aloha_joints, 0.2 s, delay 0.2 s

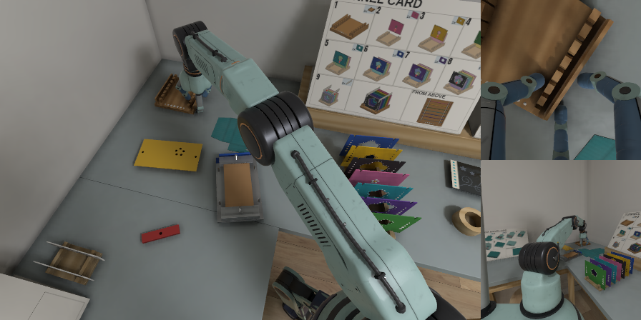R joints 24 57 33 3 66 135, 668 -304 24, 22 -12 -97, -91 -38 -16, 47, tips 0 -31 147, 27 16 147, -28 16 147. Torso joints 155. Base. Camera 169 139 638, 33 -45 -83, -81 -59 0
[0.414, 0.989, 0.580, 0.056, 1.143, 2.354, 0.33, 0.000, -0.031, 0.147, 0.027, 0.016, 0.147, -0.028, 0.016, 0.147, 0.155, 0.000, 0.000, 0.000]

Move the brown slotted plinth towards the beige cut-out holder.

[0.414, 0.990, 0.579, 0.056, 1.144, 2.354, 0.22, 0.000, -0.022, 0.147, 0.020, 0.012, 0.146, -0.021, 0.012, 0.147, 0.155, 0.000, 0.000, 0.000]
